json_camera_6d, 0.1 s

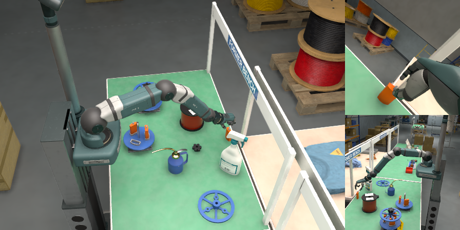R 324 60 1992, 19 56 81, 92 -39 6, 18, tips 15 24 124, 15 70 125, 6 43 75. Base. Camera 2420, 0 -72 -70
{"arm": {"position": [0.324, 0.060, 1.992], "rotation": [-0.354, -0.726, 0.589, 0.917, -0.395, 0.064], "gripper": 0.018, "thumb": [0.015, 0.024, 0.124], "index": [0.015, 0.070, 0.125], "middle": [0.006, 0.043, 0.075]}, "base": [0.000, 0.000, 0.000]}

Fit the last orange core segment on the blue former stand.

{"arm": {"position": [0.332, 0.067, 1.999], "rotation": [-0.362, -0.720, 0.592, 0.909, -0.413, 0.054], "gripper": 0.017, "thumb": [0.015, 0.023, 0.125], "index": [0.015, 0.070, 0.125], "middle": [0.006, 0.043, 0.075]}, "base": [0.000, 0.000, 0.000]}
